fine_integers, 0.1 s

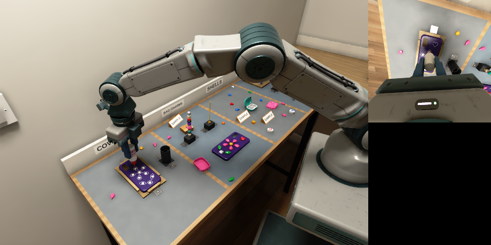R 644 304 96, 0 1 -100, 5 -100 -1, 25. Base. Camera 205 657 611, 44 -66 -61, -85 -53 -4
64361,30384,9567,-31348,-861,-32,2546,0,0,0

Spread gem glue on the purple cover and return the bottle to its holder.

66658,28543,9372,-31349,-846,-38,2391,-4,0,1
